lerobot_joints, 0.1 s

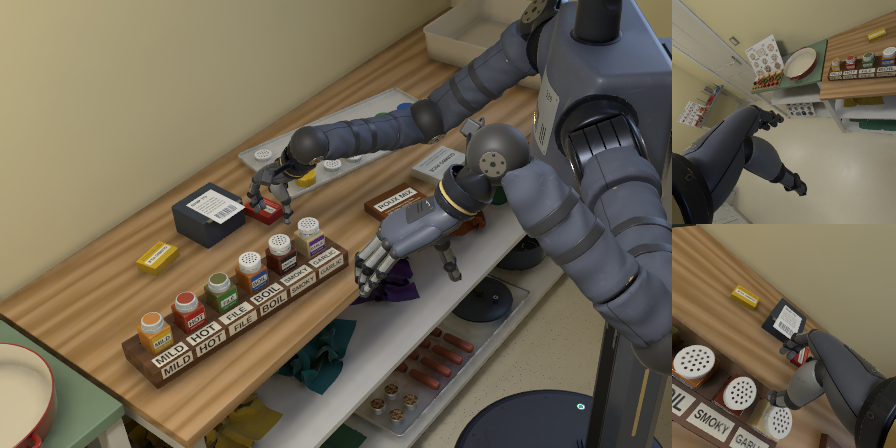R joints 43 12 -43 82 0 -97 72, 632 -145 141, 2 0 -100, 78 -63 1, 61, tips 15 9 124, 24 85 125, 6 85 125, -10 41 65, -22 40 58. L joints -21 80 65 121 89 -98 22, 374 440 463, 0 0 -100, -100 0 0, 96, tips 15 12 123, 21 -106 124, 4 -106 125, -13 -107 122, -28 -104 102. Torso joints 808. Base. Camera 409 1328 1238, 5 -79 -61, -100 -1 -6
{"right_j1.pos": 43.1, "right_j2.pos": 11.8, "right_j3.pos": -42.8, "right_j4.pos": 81.6, "right_j5.pos": -0.3, "right_j6.pos": -97.0, "right_j7.pos": 72.4, "right_grip.pos": 64, "right_thumb_x.pos": 14.7, "right_thumb_y.pos": 8.8, "right_thumb_z.pos": 124.3, "right_index_x.pos": 24.1, "right_index_y.pos": 85.0, "right_index_z.pos": 125.1, "right_middle_x.pos": 6.2, "right_middle_y.pos": 84.8, "right_middle_z.pos": 125.3, "right_ring_x.pos": -9.8, "right_ring_y.pos": 41.0, "right_ring_z.pos": 64.6, "right_little_x.pos": -21.6, "right_little_y.pos": 39.8, "right_little_z.pos": 58.5, "left_j1.pos": -21.2, "left_j2.pos": 79.8, "left_j3.pos": 65.1, "left_j4.pos": 121.3, "left_j5.pos": 88.9, "left_j6.pos": -98.3, "left_j7.pos": 22.2, "left_grip.pos": 100, "left_thumb_x.pos": 15.0, "left_thumb_y.pos": 12.0, "left_thumb_z.pos": 123.1, "left_index_x.pos": 21.1, "left_index_y.pos": -105.7, "left_index_z.pos": 124.2, "left_middle_x.pos": 4.0, "left_middle_y.pos": -106.2, "left_middle_z.pos": 125.3, "left_ring_x.pos": -12.5, "left_ring_y.pos": -106.9, "left_ring_z.pos": 121.5, "left_little_x.pos": -28.1, "left_little_y.pos": -104.4, "left_little_z.pos": 102.2, "t1.pos": 807.8, "forward.pos": 0.0, "left.pos": 0.0, "turn_left.pos": 0.0}

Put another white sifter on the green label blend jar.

{"right_j1.pos": 39.4, "right_j2.pos": 16.7, "right_j3.pos": -38.8, "right_j4.pos": 87.2, "right_j5.pos": -1.3, "right_j6.pos": -102.2, "right_j7.pos": 75.5, "right_grip.pos": 64, "right_thumb_x.pos": 14.7, "right_thumb_y.pos": 9.1, "right_thumb_z.pos": 124.3, "right_index_x.pos": 24.1, "right_index_y.pos": 85.6, "right_index_z.pos": 125.4, "right_middle_x.pos": 6.1, "right_middle_y.pos": 85.1, "right_middle_z.pos": 125.3, "right_ring_x.pos": -9.8, "right_ring_y.pos": 40.6, "right_ring_z.pos": 65.0, "right_little_x.pos": -21.8, "right_little_y.pos": 40.0, "right_little_z.pos": 58.3, "left_j1.pos": -21.2, "left_j2.pos": 79.8, "left_j3.pos": 65.1, "left_j4.pos": 121.3, "left_j5.pos": 88.8, "left_j6.pos": -98.3, "left_j7.pos": 22.2, "left_grip.pos": 100, "left_thumb_x.pos": 15.0, "left_thumb_y.pos": 12.0, "left_thumb_z.pos": 123.1, "left_index_x.pos": 21.1, "left_index_y.pos": -105.7, "left_index_z.pos": 124.2, "left_middle_x.pos": 4.0, "left_middle_y.pos": -106.2, "left_middle_z.pos": 125.3, "left_ring_x.pos": -12.5, "left_ring_y.pos": -106.9, "left_ring_z.pos": 121.5, "left_little_x.pos": -28.1, "left_little_y.pos": -104.4, "left_little_z.pos": 102.2, "t1.pos": 807.8, "forward.pos": 0.0, "left.pos": 0.0, "turn_left.pos": 0.0}
